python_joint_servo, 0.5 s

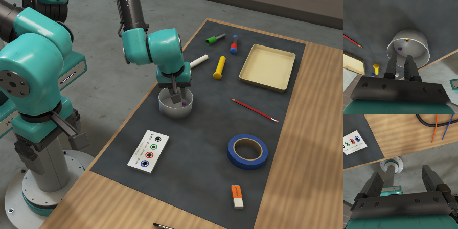R joints -5 23 98 -22 63 16, 596 -320 232, 0 0 -100, 0 -100 0, 94. L joints -20 43 104 -48 51 -11, 646 115 83, 11 27 -96, -91 -35 -20, 21. Camera 980 -569 723, -33 64 -70, 87 49 3
right.servo_j([-0.090, 0.398, 1.707, -0.392, 1.103, 0.281])
right.gripper.move(0.094)
left.servo_j([-0.352, 0.755, 1.820, -0.843, 0.891, -0.194])
left.gripper.move(0.021)

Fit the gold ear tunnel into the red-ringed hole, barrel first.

left.servo_j([-0.320, 0.816, 1.851, -0.924, 0.820, -0.113])
